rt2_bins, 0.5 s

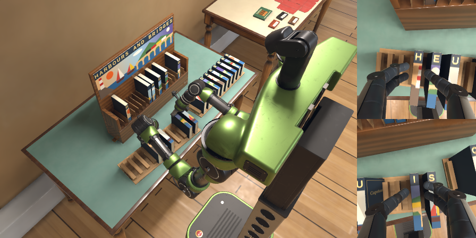R 552 -148 155, 33 -11 -94, -13 -99 7, 29, tips 0 -24 145, 12 23 146, -12 23 146. L 576 87 155, 27 4 -96, -11 -99 -8, 30, tips 0 24 145, 12 -23 147, -12 -23 146. Base. Camera -96 658 1480, 37 -47 -80, -78 -63 0

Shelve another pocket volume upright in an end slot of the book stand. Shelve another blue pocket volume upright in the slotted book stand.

0 127 128 124 129 141 127 196 128 128 128 128 128 128 128 128 128 129 128 125 130 132 126 195 128 128 128 128 128 128 128 128 128 128 128 128
